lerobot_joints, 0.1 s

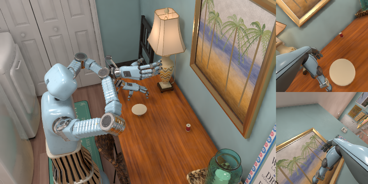R joints 116 64 -62 120 -160 104 -24, 574 -156 672, 89 46 3, 44 -86 26, 108, tips 16 23 126, 25 155 127, 7 155 127, -11 156 122, -28 156 103. L joints 65 80 -69 119 37 -46 69, 581 175 138, 2 0 -100, -98 19 -2, 108, tips 17 -23 126, 25 -159 125, 7 -160 125, -11 -161 120, -29 -159 100. Torso joints 335. Camera 220 -1213 1431, 19 73 -65, 95 -30 -5
{"right_j1.pos": 116.0, "right_j2.pos": 64.3, "right_j3.pos": -62.2, "right_j4.pos": 119.6, "right_j5.pos": -159.7, "right_j6.pos": 103.5, "right_j7.pos": -24.3, "right_grip.pos": 100, "right_thumb_x.pos": 16.1, "right_thumb_y.pos": 22.8, "right_thumb_z.pos": 126.3, "right_index_x.pos": 24.9, "right_index_y.pos": 155.2, "right_index_z.pos": 127.3, "right_middle_x.pos": 6.5, "right_middle_y.pos": 155.1, "right_middle_z.pos": 127.3, "right_ring_x.pos": -11.4, "right_ring_y.pos": 155.8, "right_ring_z.pos": 122.5, "right_little_x.pos": -28.0, "right_little_y.pos": 155.9, "right_little_z.pos": 103.0, "left_j1.pos": 64.9, "left_j2.pos": 79.6, "left_j3.pos": -68.6, "left_j4.pos": 119.1, "left_j5.pos": 36.8, "left_j6.pos": -46.0, "left_j7.pos": 69.1, "left_grip.pos": 100, "left_thumb_x.pos": 17.0, "left_thumb_y.pos": -22.6, "left_thumb_z.pos": 126.3, "left_index_x.pos": 25.0, "left_index_y.pos": -159.5, "left_index_z.pos": 125.0, "left_middle_x.pos": 7.0, "left_middle_y.pos": -159.6, "left_middle_z.pos": 124.9, "left_ring_x.pos": -11.2, "left_ring_y.pos": -160.8, "left_ring_z.pos": 119.9, "left_little_x.pos": -28.5, "left_little_y.pos": -159.1, "left_little_z.pos": 99.9, "t1.pos": 335.2}

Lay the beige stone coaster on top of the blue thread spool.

{"right_j1.pos": 116.0, "right_j2.pos": 64.3, "right_j3.pos": -62.2, "right_j4.pos": 119.6, "right_j5.pos": -159.7, "right_j6.pos": 103.5, "right_j7.pos": -24.3, "right_grip.pos": 100, "right_thumb_x.pos": 16.1, "right_thumb_y.pos": 22.8, "right_thumb_z.pos": 126.3, "right_index_x.pos": 24.9, "right_index_y.pos": 155.3, "right_index_z.pos": 127.3, "right_middle_x.pos": 6.6, "right_middle_y.pos": 155.1, "right_middle_z.pos": 127.3, "right_ring_x.pos": -11.4, "right_ring_y.pos": 155.8, "right_ring_z.pos": 122.5, "right_little_x.pos": -28.0, "right_little_y.pos": 155.9, "right_little_z.pos": 103.0, "left_j1.pos": 65.7, "left_j2.pos": 83.9, "left_j3.pos": -68.6, "left_j4.pos": 116.3, "left_j5.pos": 43.2, "left_j6.pos": -40.9, "left_j7.pos": 63.3, "left_grip.pos": 100, "left_thumb_x.pos": 16.6, "left_thumb_y.pos": -18.1, "left_thumb_z.pos": 124.7, "left_index_x.pos": 25.1, "left_index_y.pos": -159.2, "left_index_z.pos": 125.1, "left_middle_x.pos": 7.3, "left_middle_y.pos": -160.4, "left_middle_z.pos": 125.0, "left_ring_x.pos": -11.1, "left_ring_y.pos": -160.4, "left_ring_z.pos": 120.1, "left_little_x.pos": -28.3, "left_little_y.pos": -158.6, "left_little_z.pos": 100.8, "t1.pos": 335.2}
